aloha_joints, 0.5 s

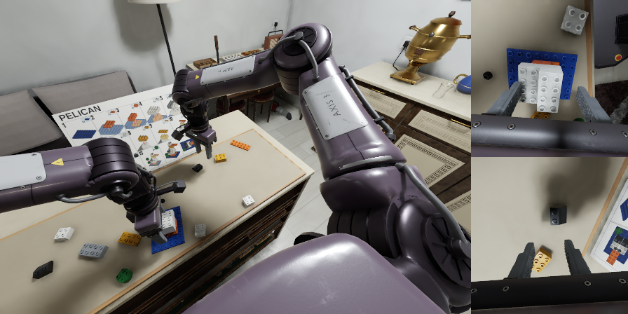R joints 113 25 -131 77 -65 27 -151, 585 -209 93, 0 0 -100, 93 36 0, 44. L joints 114 14 -116 110 -64 15 -101, 405 21 83, 0 0 -100, -97 25 0, 81. Torso joints 710. Base. Camera 123 -46 581, 56 -38 -73, -56 -83 0
[1.990, 0.246, -2.029, 1.912, -1.110, 0.266, -1.765, 0.74, 1.981, 0.434, -2.285, 1.336, -1.128, 0.475, -2.631, 0.40, 0.710, 0.000, 0.000, 0.000]

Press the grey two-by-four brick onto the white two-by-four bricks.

[2.024, 0.382, -2.024, 1.945, -1.166, 0.290, -1.642, 0.74, 1.980, 0.432, -2.285, 1.334, -1.128, 0.476, -2.631, 0.40, 0.710, 0.000, 0.000, 0.000]
